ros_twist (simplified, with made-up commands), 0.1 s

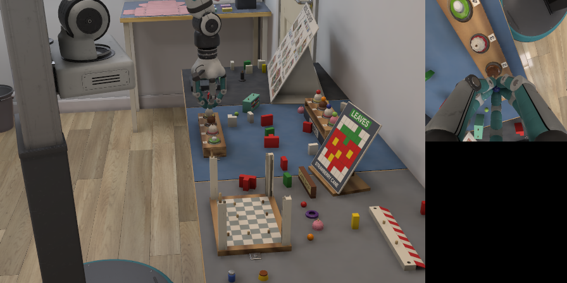R 416 36 105, 0 1 -100, 7 100 1, 11, tips 0 -13 147, 12 -4 147, 8 11 147, -8 12 147, -13 -4 146. Base. Camera -121 -1567 756, 29 86 -42, 94 -33 -3

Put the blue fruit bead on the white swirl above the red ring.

twist: {linear: {x: -0.041, y: -0.190, z: 0.034}, angular: {x: 0.00, y: 0.00, z: 0.00}}
gripper: {position: 0.000}
thumb: {thumb_x: 0.000, thumb_y: 0.000, thumb_z: 0.000}
index: {index_x: 0.000, index_y: 0.000, index_z: 0.000}
middle: {middle_x: 0.000, middle_y: 0.000, middle_z: 0.000}
ring: {ring_x: 0.000, ring_y: 0.000, ring_z: 0.000}
little: {little_x: 0.000, little_y: 0.000, little_z: 0.000}
cmd_vel: {linear: {x: 0.000, y: 0.000}, angular: {z: 0.00}}
